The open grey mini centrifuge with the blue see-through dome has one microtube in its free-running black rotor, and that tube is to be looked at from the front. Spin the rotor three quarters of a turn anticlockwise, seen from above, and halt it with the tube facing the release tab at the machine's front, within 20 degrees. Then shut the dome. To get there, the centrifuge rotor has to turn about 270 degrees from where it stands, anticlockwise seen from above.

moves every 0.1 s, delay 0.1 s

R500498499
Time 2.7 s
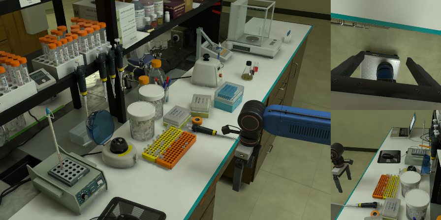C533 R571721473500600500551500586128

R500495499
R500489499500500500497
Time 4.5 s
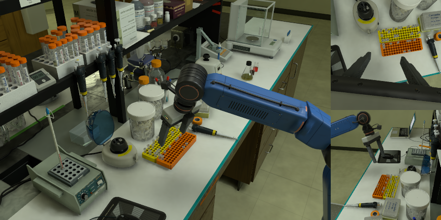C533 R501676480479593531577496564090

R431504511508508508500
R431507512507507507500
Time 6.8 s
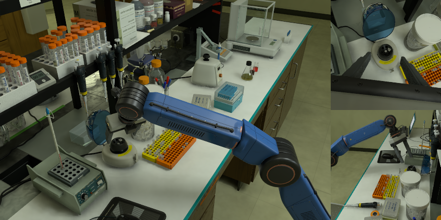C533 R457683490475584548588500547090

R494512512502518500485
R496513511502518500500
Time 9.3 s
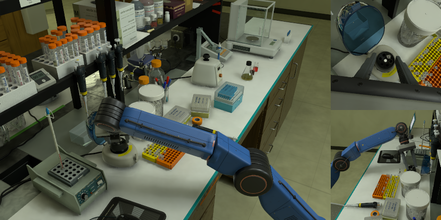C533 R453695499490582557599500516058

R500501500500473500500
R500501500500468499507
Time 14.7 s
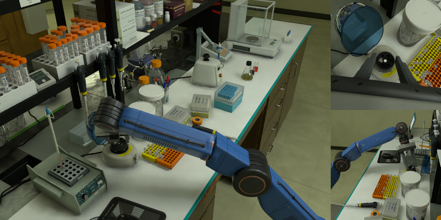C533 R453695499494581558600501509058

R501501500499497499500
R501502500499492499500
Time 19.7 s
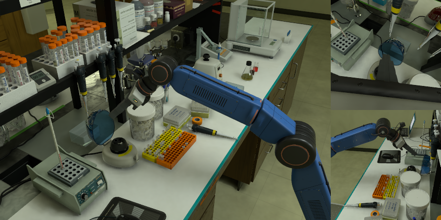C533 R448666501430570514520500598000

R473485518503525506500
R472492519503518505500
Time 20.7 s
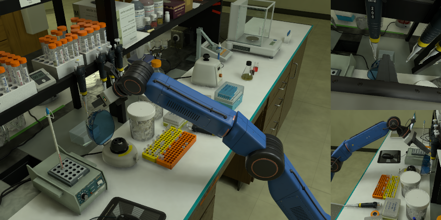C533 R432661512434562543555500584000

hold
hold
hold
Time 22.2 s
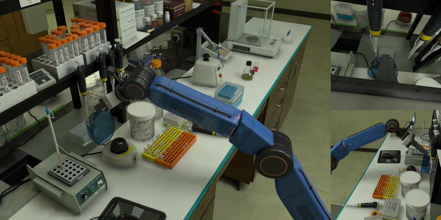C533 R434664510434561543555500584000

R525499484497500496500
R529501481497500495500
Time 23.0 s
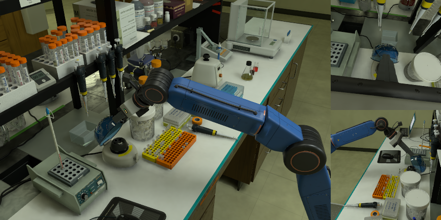C533 R455671496442572538555500584000

R507500496
R498490502
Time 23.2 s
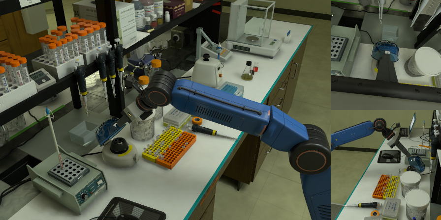C533 R457673495443573537555500584000

R488485508
R481487512
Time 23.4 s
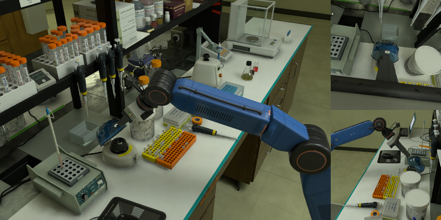C533 R456671496444574537555500584000

R477492515
R476497515
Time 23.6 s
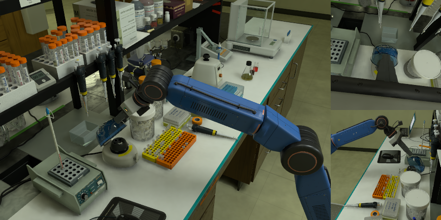C533 R452668498444574537555500584000

R479500513
R485501510
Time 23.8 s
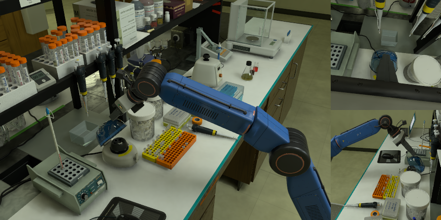C533 R448668501444575537555500584000

R496501504500500500500
R505501497
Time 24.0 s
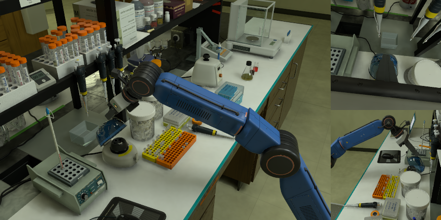C533 R444669503444574537555500584000

R511502492499500499500
R514504490498500497500
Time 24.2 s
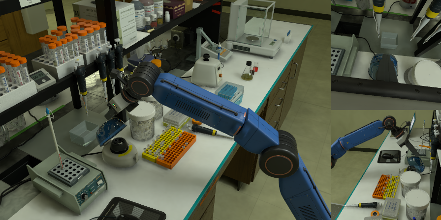C533 R446670502444575536555500584000

R517508489496500494500
R521512487495500492500
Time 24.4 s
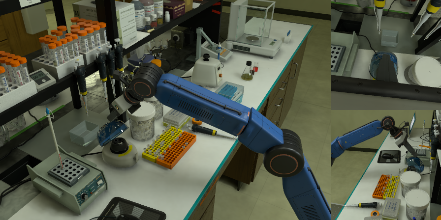C533 R448672501446577535555500584000

R522516486494500491500
R521518486494500491500
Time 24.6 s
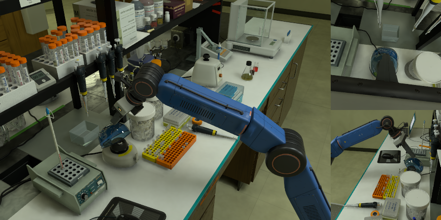C533 R453675498451581532555500584000

R518519488494500491500
R516519489495500492500
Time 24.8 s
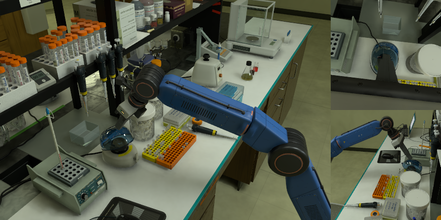C533 R456678496455584530555500584000

R512517492496500494500
R509513494
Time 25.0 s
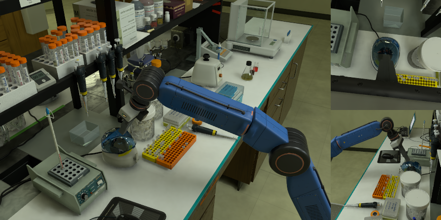C533 R459682494460587527554500584000

R506510496
R505507497
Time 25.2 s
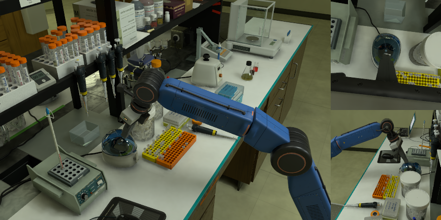C533 R461686493462589525554500584000

R503505498
R502504498
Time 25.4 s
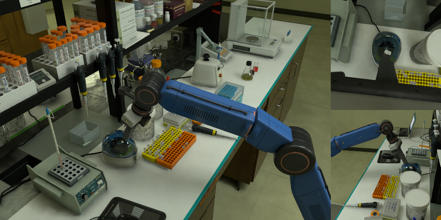C533 R461687492462589525554500584000

hold
R501502499
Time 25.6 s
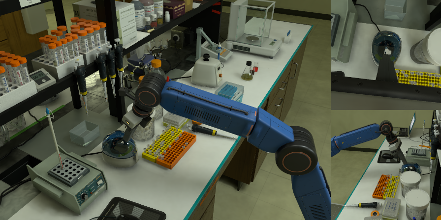C533 R462688492461589525554500584000

hold
hold
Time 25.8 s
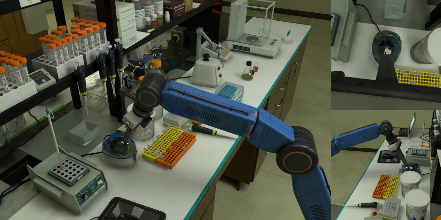C533 R462688492461589525554500584000

R500502500
R500499500499500499517
R501494499
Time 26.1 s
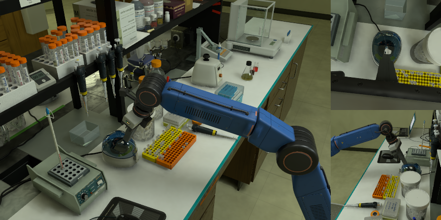C533 R462688492461589525554500584000

R503484497500500500540
R509471494501500500540
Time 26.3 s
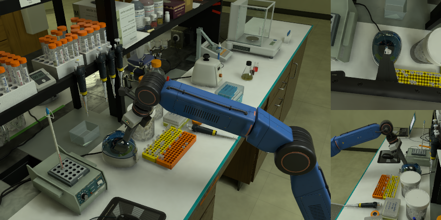C533 R462687492462589524554500584000

R515463490500500500540
R521461486500500500540
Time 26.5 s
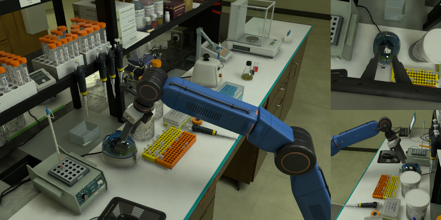C533 R464681491462589525554500584051

R524462483500500500540
R525466483500500500540
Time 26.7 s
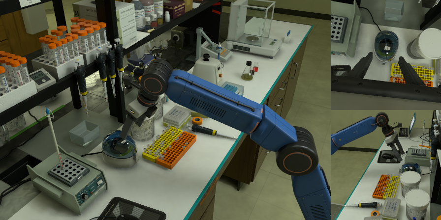C533 R468673488462589525554500584091

R521474486500500500536
R516481490
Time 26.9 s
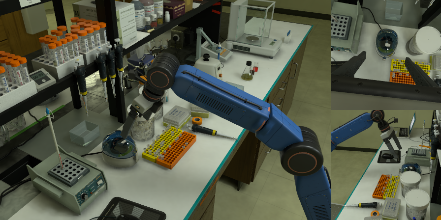C533 R474666484462589525554500584128

R509490494
R504496497
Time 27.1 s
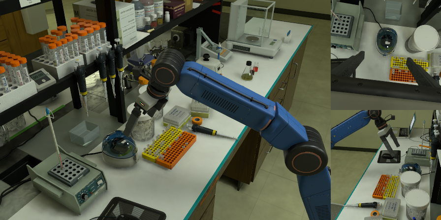C533 R476664483462589525554500584128

hold
hold
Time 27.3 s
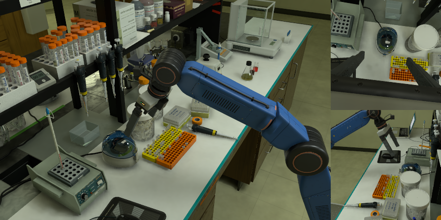C533 R476664482462589525554500584128

hold
hold
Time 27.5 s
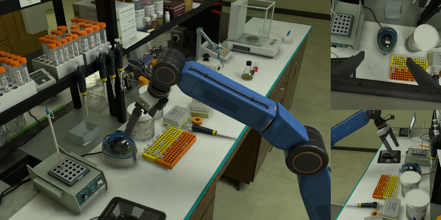C533 R476664482462589525554500584128

hold
hold
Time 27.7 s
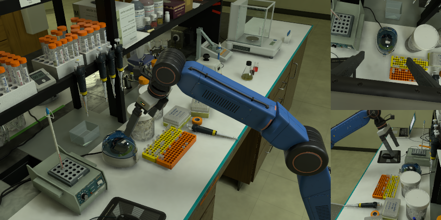C533 R476664482462589525554500584128

hold
hold
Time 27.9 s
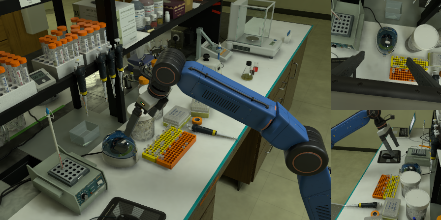C533 R476664482462589525554500584128

hold
hold
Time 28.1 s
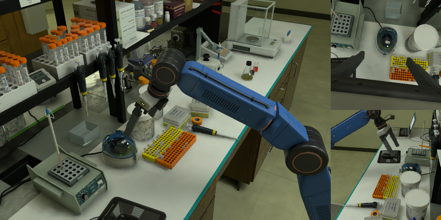C533 R476664482462589525554500584128

done
